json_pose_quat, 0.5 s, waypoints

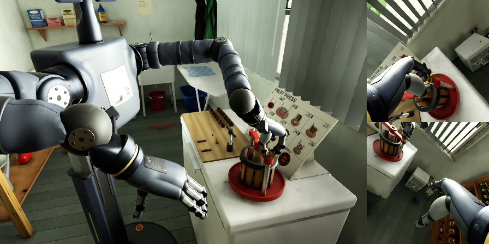R 430 -311 326, 0 0 -100, 87 50 0, 96, tips 15 -12 123, 21 106 124, 4 106 125, -13 107 122, -28 104 102. L 614 83 226, 0 8 -100, -88 -47 -4, 14, tips 15 -30 124, 24 -59 125, 6 -58 126, -10 -43 56, -22 -41 51. Base. Camera 579 -576 667, -33 82 -46, 93 35 -5
{"right": {"position": [0.430, -0.311, 0.326], "rotation": [0.002, -0.502, -0.865, 0.001], "gripper": 0.096, "thumb": [0.015, -0.012, 0.123], "index": [0.021, 0.106, 0.124], "middle": [0.004, 0.106, 0.125], "ring": [-0.013, 0.107, 0.122], "little": [-0.028, 0.104, 0.102]}, "left": {"position": [0.614, 0.083, 0.226], "rotation": [0.033, -0.857, 0.513, 0.020], "gripper": 0.014, "thumb": [0.015, -0.030, 0.124], "index": [0.024, -0.059, 0.125], "middle": [0.006, -0.058, 0.126], "ring": [-0.010, -0.043, 0.056], "little": [-0.022, -0.041, 0.051]}, "base": [0.000, 0.000, 0.000]}

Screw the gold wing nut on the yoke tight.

{"left": {"position": [0.620, 0.096, 0.226], "rotation": [0.002, -0.857, 0.516, 0.000], "gripper": 0.047, "thumb": [0.015, -0.016, 0.124], "index": [0.024, -0.077, 0.125], "middle": [0.006, -0.078, 0.125], "ring": [-0.010, -0.041, 0.062], "little": [-0.022, -0.040, 0.056]}}
